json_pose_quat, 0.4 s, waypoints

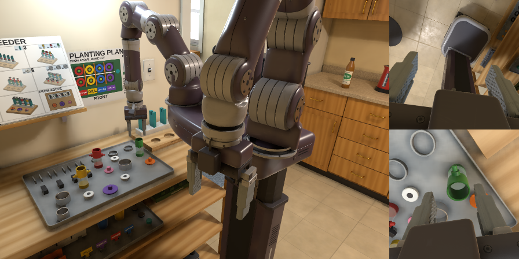R 113 -487 1002, 0 -1 -100, -93 37 0, 52. L 278 255 1214, 0 0 -100, 29 -96 0, 94. Base. Camera 551 548 1538, -54 -73 -42, -81 58 3
{"right": {"position": [0.113, -0.487, 1.002], "rotation": [0.004, 0.560, -0.828, 0.003], "gripper": 0.052}, "left": {"position": [0.278, 0.255, 1.214], "rotation": [0.001, -0.989, -0.148, 0.002], "gripper": 0.094}, "base": [0.000, 0.000, 0.000]}

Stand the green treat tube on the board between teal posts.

{"right": {"position": [0.111, -0.482, 0.950], "rotation": [0.001, 0.560, -0.828, 0.002]}, "left": {"position": [0.279, 0.255, 1.214]}}
